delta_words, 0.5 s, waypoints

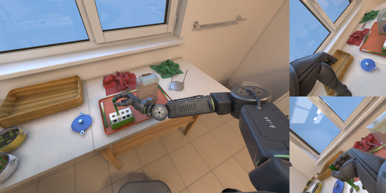R -129 360 304, -96 1 -27, -27 2 96, 9, tips 13 28 105, 20 49 105, 5 49 105, -8 36 47, -18 35 43. L -444 199 185, 0 100 0, 5 0 -100, 81, tips 13 10 103, 18 -89 104, 3 -90 105, -11 -90 102, -24 -88 86. Base. Head -3 47. Camera 533, 0 73 68, 100 0 0

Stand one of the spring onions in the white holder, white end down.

R up 1 tipaway 1 close 9t500509497i499496499m500496498r500500500l500500500 L right 0 B500500500
